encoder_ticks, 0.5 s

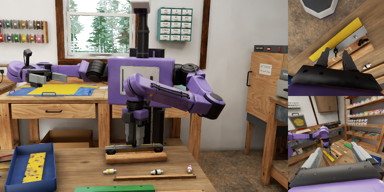R joints 135 93 50 110 154 64 -100, 481 -266 274, 32 95 -7, 95 -31 5, 94. L joints 68 24 115 99 19 138 165, 479 51 56, 0 0 -100, 51 86 0, 43. Torso joints 649. Camera 1385 232 413, -97 -16 -20, -17 99 2
3583,3104,2620,3298,3797,2775,905,94,2819,2316,3358,3169,2266,3613,3920,43,649

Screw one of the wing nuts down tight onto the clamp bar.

3582,3103,2620,3298,3797,2775,905,94,2806,2310,3373,3169,2237,3634,4015,43,649
